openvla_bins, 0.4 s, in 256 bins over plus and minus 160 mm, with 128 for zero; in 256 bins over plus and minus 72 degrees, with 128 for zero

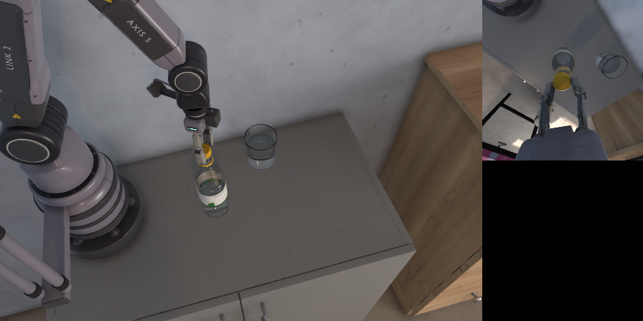R -70 -24 764, 5 57 82, 27 -80 54, 30. Camera 853, -6 -57 -82

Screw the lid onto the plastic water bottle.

129 128 129 128 128 128 0
